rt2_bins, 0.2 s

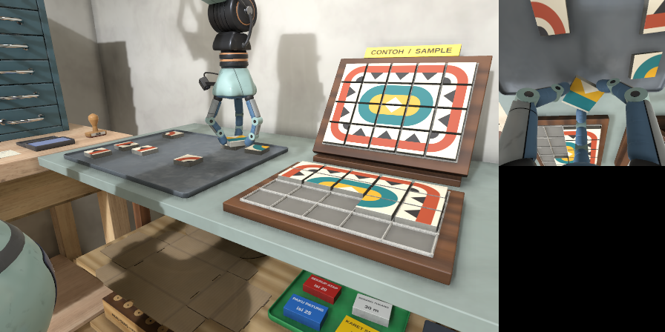R 474 -72 72, 1 0 -100, 84 -54 0, 48, tips 0 -29 145, 30 16 146, -30 16 146. Base. Camera -68 -480 229, 78 54 -31, 56 -83 -1

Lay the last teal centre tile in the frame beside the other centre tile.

0 117 98 128 129 127 100 195 128 128 128 128 128 128 129 129 128 128 128 128
